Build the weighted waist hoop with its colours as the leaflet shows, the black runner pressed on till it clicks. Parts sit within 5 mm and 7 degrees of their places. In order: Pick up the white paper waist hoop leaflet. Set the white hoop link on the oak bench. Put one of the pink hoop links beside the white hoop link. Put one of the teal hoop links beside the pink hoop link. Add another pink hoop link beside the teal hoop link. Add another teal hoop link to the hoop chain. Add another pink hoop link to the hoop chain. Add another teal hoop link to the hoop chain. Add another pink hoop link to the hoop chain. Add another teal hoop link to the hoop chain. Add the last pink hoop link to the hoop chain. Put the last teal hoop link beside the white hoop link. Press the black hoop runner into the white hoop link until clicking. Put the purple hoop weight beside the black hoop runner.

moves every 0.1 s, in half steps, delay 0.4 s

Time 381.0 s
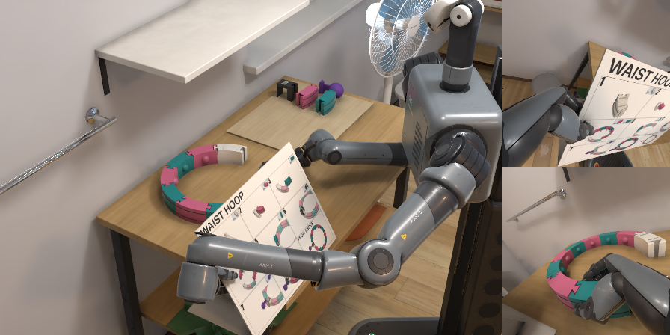C535 R507790642463559429411498545031t517519624i525568625m506567625r485576621e636772672 L486761527566550556574449456000t517461624i524448625m506447624r487446621e560731502

Rr498500500
Rt502521495i499488497m500491497r499500500
Rt500504500i500498500m500498500
Rt500499500i500501500m500501500r500501500
Rt500499500i500502500m500501500r500502500
Rt500499500i500502500m500502500r500503500
Rt500498500i500502500m500502500r500503500
Rt500495499i501507499m500508499r499507500
Rt500494499i501509499m500510499r499509500
Rt500498500r499511500
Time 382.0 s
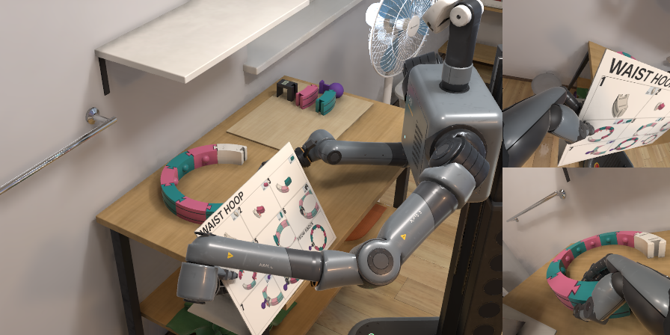C535 R507790642463559429411498545037t517516624i526570625m506569625r485578621e636772672 L486761527566550556574449456000t517461624i524448625m506447624r487446621e560731502

Ri500504500m500504500r499509500
R500492500
R501474501t500501500
R501450501r500498500
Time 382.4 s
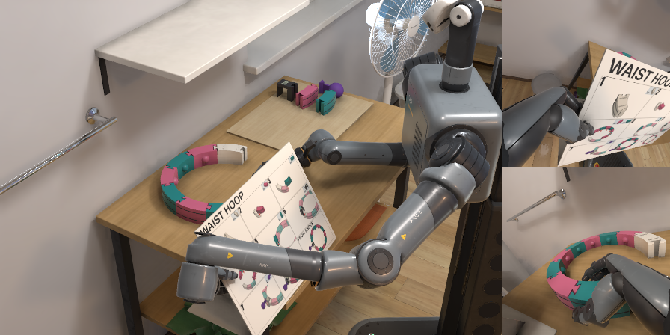C535 R507790642463559429411498545049t517512623i526578624m506578624r484585621e636772672 L486761527566550556574449456000t517461624i524448625m506447624r487446621e560731502

R500426500t500501500r500495500
R488420508501502499500r501493500
R460432527503506497500r501494500
R439454550507508496500r500495500
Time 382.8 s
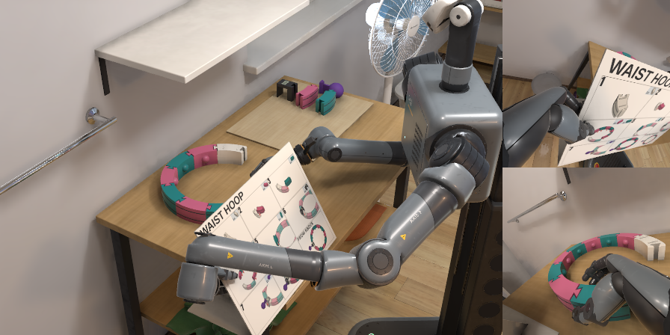C535 R507786642463559429411498545050t517513624i527580624m506580624r483592621e636772672 L486761527567550556574449456000t517461624i524448625m506447624r487446621e560731502

R433478569510512496500r500495500
R439492584511514495500
R448494591512514492500
R464492595513514490500
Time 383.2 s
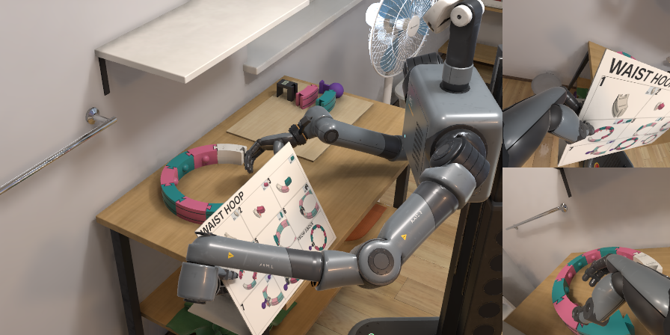C535 R499770648461562432412499548050t517513624i527580624m506580624r484584621e624775675 L486761527566550556574450456000t517461624i524448625m506447624r487446621e560731502

R489492599514514492500
R513492601516512490500
R527490601516512488500
R535492600516510488500e517478547
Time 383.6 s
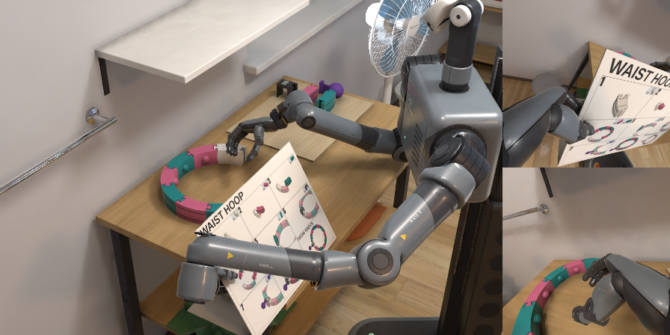C535 R488769668459570442418499557050t517513624i527580624m506580624r484581621e611773682 L486761527566550556574449456000t517461624i524448625m506447624r487446621e560731502

R540496597516508488500
R547498596516506488500
R553496590514504486500
R556498588514502486500
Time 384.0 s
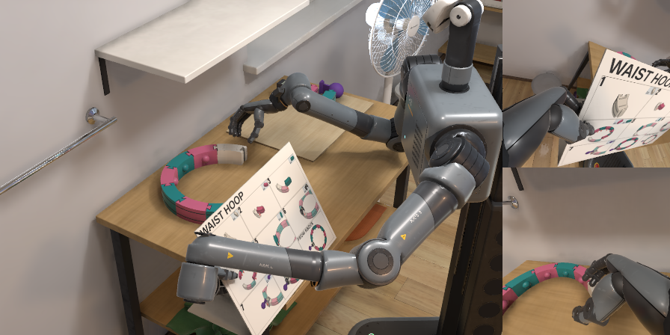C535 R492767690460579454423498564050t517513624i527580624m506580624r484580621e612769691 L486761527566550556574450456000t517461624i524448625m506447624r487446621e560731502

R555500589514500486500
R552502592514500486500
R542502596514498486500
R536502598513496488500
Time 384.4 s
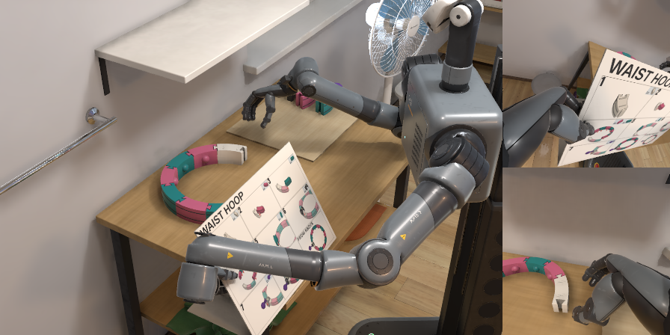C535 R503767711467588465425499566050t517513624i527580624m506580624r484580621e619764699 L486761527566550556574449456000t517461624i524448625m506447624r487446621e560731502

R536504598513496488500
R539504598514496489500
R543504597514494489500
R547506593513494490500
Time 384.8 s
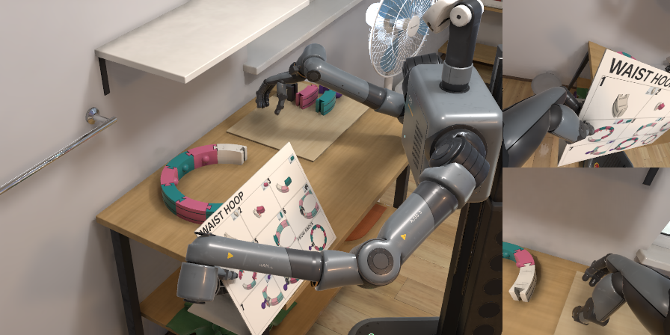C535 R513768733477594473424499565050t517513624i527580624m506580624r484580621e624758706 L486761527566550556574449456000t517461624i524448625m506447624r487446621e560731502

R552506592513492490500
R556508590514492489500
R559510588514492489500
R559512585513490490500
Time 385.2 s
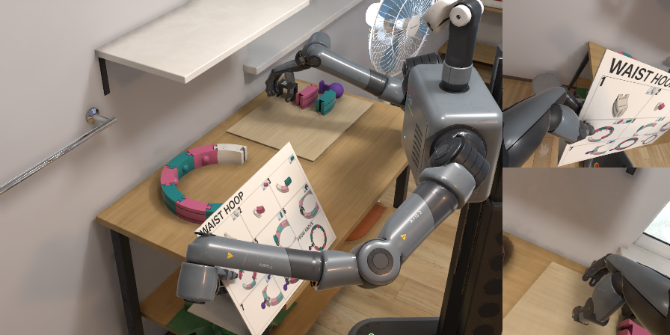C535 R523769754485597482421499561050t517513624i527580624m506580624r484580621e627752712 L486761527566550556574449456000t517461624i524448625m506447624r487446621e560731502

R563516583512488492500
R562516574512490492500e520476512
R552514558511492495500
R539516540507494496500
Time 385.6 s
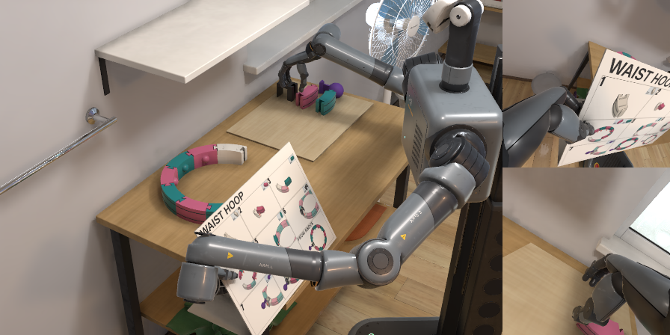C535 R534771772493599490417500556050t517513624i527580624m506580624r484580621e629748715 L486761527566550556574449456000t517461624i524448625m506447624r487446621e560731502

R525520526506496497500
R512520513
R506512506
hold
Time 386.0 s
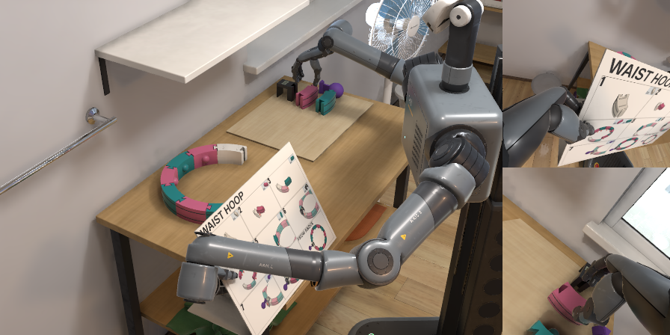C535 R547775788499600498413500549050t517513624i527580624m506580624r484580621e633743717 L486761527566550556574450456000t517461624i524448626m506447624r487446621e560731502

hold
hold
hold
R503506500
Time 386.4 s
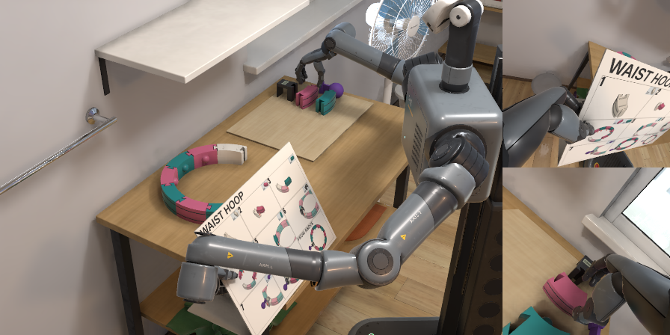C535 R549778790499600500413500548050t517513624i527580624m506580624r484580621e633743717 L486761527566550556574449456000t517461624i524448625m506447624r487446621e560731502

R503514500
R503522500
R501524499
R500522500
R500518500
R500514500
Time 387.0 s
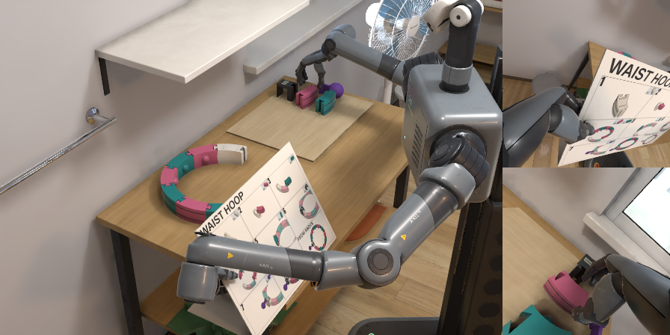C535 R549780790499600500413500548050t517513624i527580624m506580624r484580621e633744717 L486761527566550556574449456000t517461624i524448625m506447624r487446621e560731502

R500510500
hold
hold
hold
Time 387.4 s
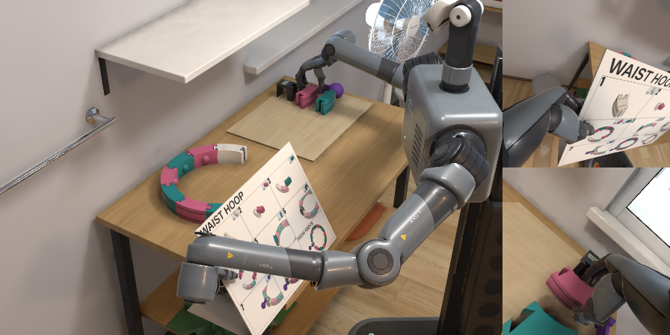C535 R549785790499600500413500548050t517513624i527580624m506580624r484580621e633745715 L486761527566550556574449456000t517461624i524448625m506447624r487446621e560731502

Rt500505500i500495500m500495500r500495500
hold
Ri500495500m500495500r500495500
Rt500504500i500496500m500495500r500495500
Rt500504500i500496500m500495500r500495500
Ri500496500m500495500r500495500
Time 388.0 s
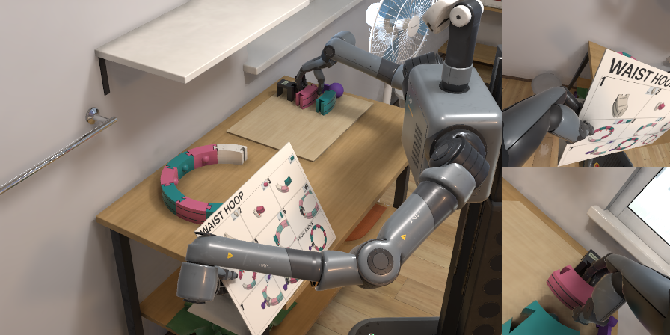C535 R549785790499600500413500548045t517516624i526578624m506577624r485578621e633746715 L486761527566550556574449456000t517461624i524448625m506447624r487446621e560731502

Rt500499500i500496500m500501500r500496500
Rt500506499i500498500m500499500r500496500
Rt501519496i499492498m500495498
Rt503531491i499486496m500491497
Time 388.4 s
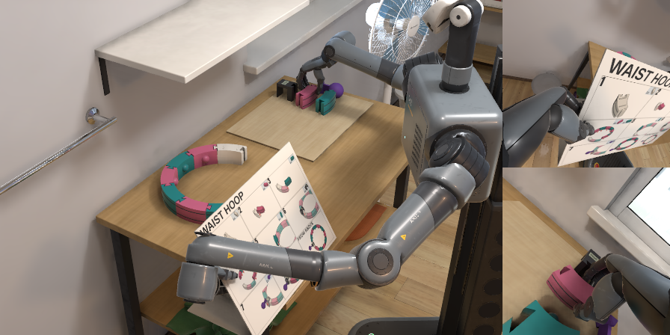C535 R549785790499600500413500549037t517519624i526573624m506572625r485572621e633746715 L486761527566550556574449456000t517461624i524448625m506447624r487446621e560731502

R500490500t503533489i499482495m500489496
R500470500t504533489i498481494m500488496r500495499
R500444500m500487496
R500424500
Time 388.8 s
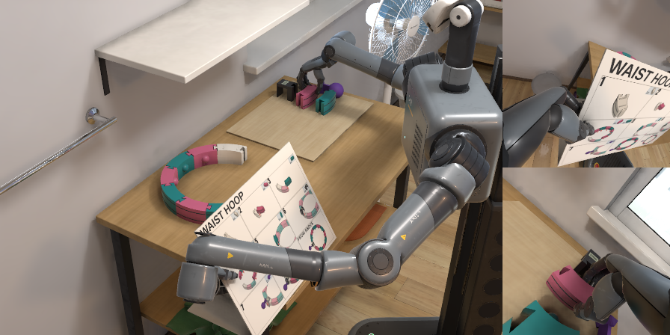C535 R549785790499600500413499549034t517521623i526572625m506572625r486568621e633746715 L486761527566550556574449456000t517461624i524448625m506447624r487446621e560731502

R495424480500496500500i498481495r500495499
R483440447500488500500
R472460422499482499500
R468476409499480499500
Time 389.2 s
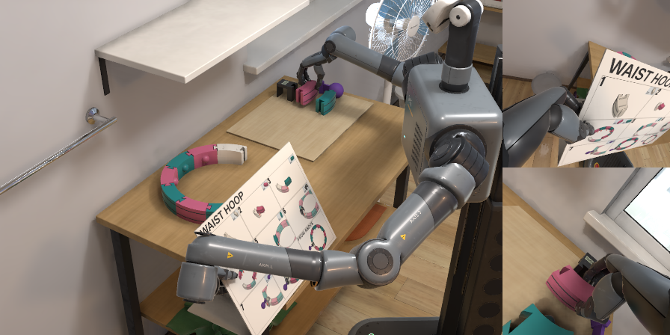C535 R549777790499600500413499549033t517522623i526571624m506572625r486567621e633742717 L486761527567550556574449456000t517461624i524448625m506447624r487446621e560731502

R470486405500478500500
R472490405500478500500
R477492403497478500500
R482494401497478500500e519504488
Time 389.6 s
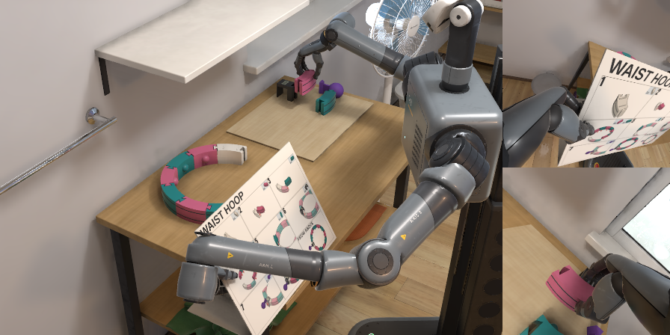C535 R545765777500600500408500540033t517522623i526571625m506572625r486567621e636742717 L486761527567550555574449456000t517461624i524448625m506447624r487446621e560731502

R490498399499478501500
R491498398499478501500
R490500399499480499500
R482500401499480499500
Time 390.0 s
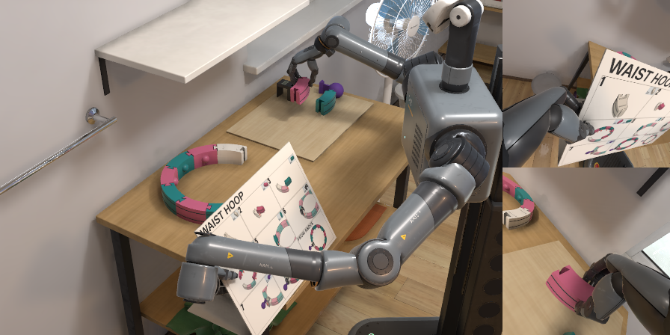C535 R539763756500600500403500524032t517522623i526571625m506572625r486567621e640744714 L486761527567550555574449456000t517461624i524448625m506447624r487446621e560731502

R475502405497480500500
R462502409499480501500
R452504413500480500500
R448504414500478500500
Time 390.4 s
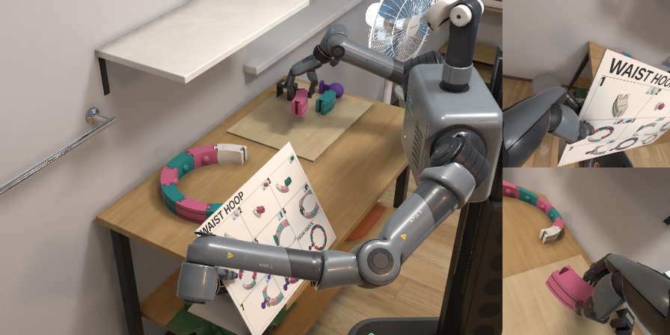C535 R537762734500600500400500509032t517522623i526571625m506572625r486567621e643745711 L486761527566550556574449456000t517461624i524448625m506447624r487446621e560731502

R447506415499478501500
R447506415497478500500
R448508417497480500500
R447510418499480501500
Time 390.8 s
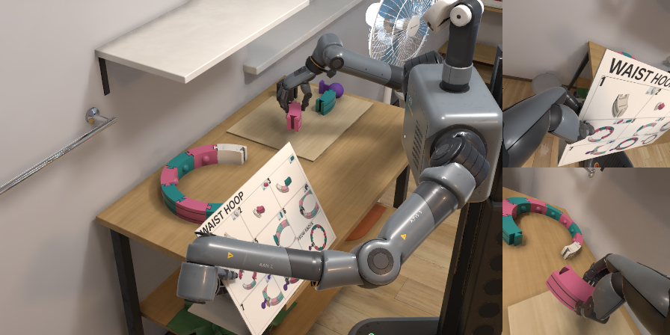C535 R529763714500600500400500493032t517522623i526571625m506572625r486567621e635745714 L486761527566550555574449456000t517461624i524448625m506447624r487446621e560731502

R447514421499480501500 Lt505468484r500504498
R449516424499482501500
R465516434499484501500
R490516446499488501500
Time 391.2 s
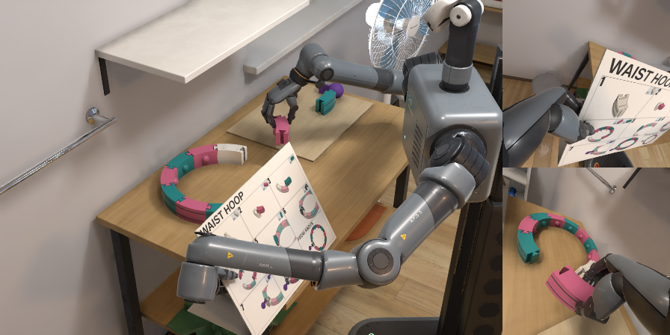C535 R518765697501600500402501479032t517522623i526571625m506572625r486567621e626745717 L486761527566550555574449456000t517461624i524448625m506447624r487446621e560731502

R505516462499492501500
R508516476
R505514487499498501500
hold
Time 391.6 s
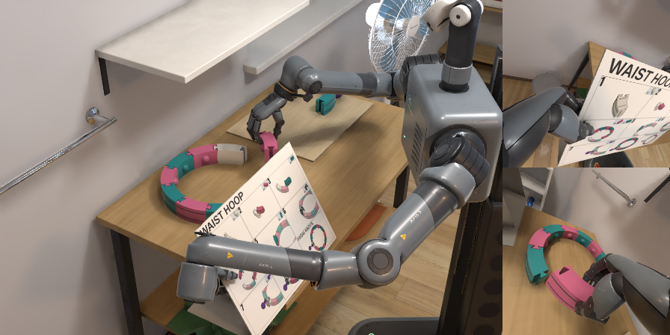C535 R508769679501600500406501465032t517522623i526571625m506572625r486567621e611746718 L485761527567550556574449456000t517461624i524448625m506447624r487446621e560731502

Lt506468484r499503499
hold
hold
hold
